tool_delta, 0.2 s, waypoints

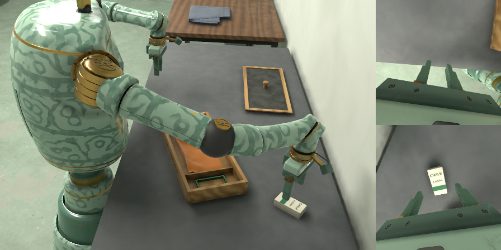R 336 813 861, -1 100 0, -65 -1 -76, 80. L -107 753 1499, 0 100 -2, -20 -2 -98, 36. Base. Camera 897, 1 57 82, 100 -2 0

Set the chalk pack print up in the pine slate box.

R500500513500500500500 L500500500 B500500500
